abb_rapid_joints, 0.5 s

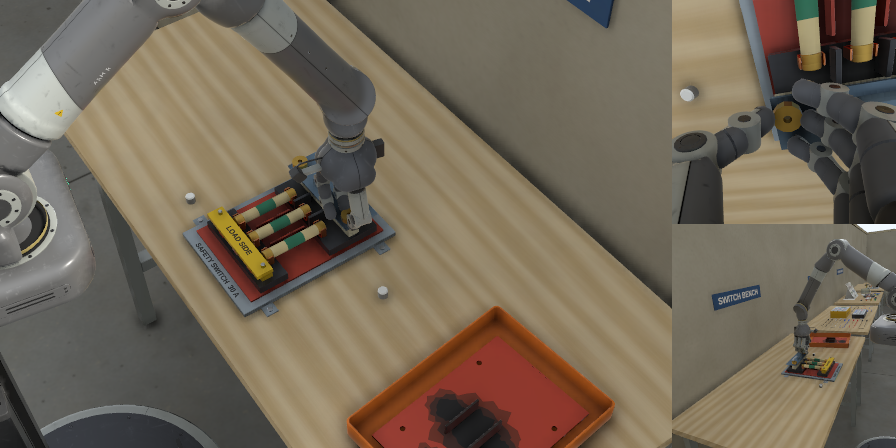R joints -2 45 -2 102 -7 38 -97, 608 5 952, 0 0 -100, 6 100 0, 23, tips 0 -21 175, 30 16 176, 0 26 178, -30 15 176. Torso joints 910. Base. Camera 136 -1093 2293, 25 61 -75, 91 -41 -4
MoveAbsJ [-1.9,45.4,-1.7,102.1,-7.3,37.6,-97.3], vmax, fine, tool0;
g_MoveTo 23.5;
Set_thumb [0.0,-20.6,174.9];
Set_index [30.3,15.7,175.9];
Set_middle [0.0,26.1,178.3];
Set_ring [-30.3,15.1,175.9];
Set_torso [910.0];
Set_base [0.0,0.0,0.0];

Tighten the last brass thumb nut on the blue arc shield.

MoveAbsJ [-15.4,46.9,-18.4,102.5,13.7,40.0,-46.7], vmax, fine, tool0;
g_MoveTo 9.0;
Set_thumb [0.0,-9.9,170.6];
Set_index [30.3,14.9,176.0];
Set_middle [0.0,13.8,175.2];
Set_ring [-30.3,14.3,175.8];
Set_torso [909.2];
